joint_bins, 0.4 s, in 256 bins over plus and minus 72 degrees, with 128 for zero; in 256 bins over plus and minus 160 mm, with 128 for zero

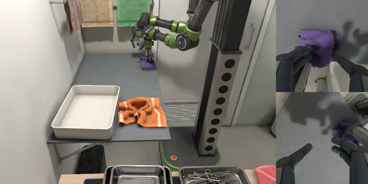R joints 9 -13 115 -21 -68 -148, 428 -313 125, 0 0 -100, -77 64 0, 44, tips 0 -31 146, 12 30 147, -12 30 147. L joints -55 14 76 26 -58 137, 352 -234 68, 0 0 -100, 0 -100 0, 43, tips 0 31 145, 12 -30 146, -12 -29 147. Torso joints 845. Base. Camera 465 1296 781, -2 -83 -56, -100 3 -1

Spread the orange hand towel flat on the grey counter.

125 127 131 128 126 127 116 128 122 128 128 134 128 128 134 128 137 112 163 128 108 130 105 128 128 128 128 128 128 128 127 128 128 128 128 128
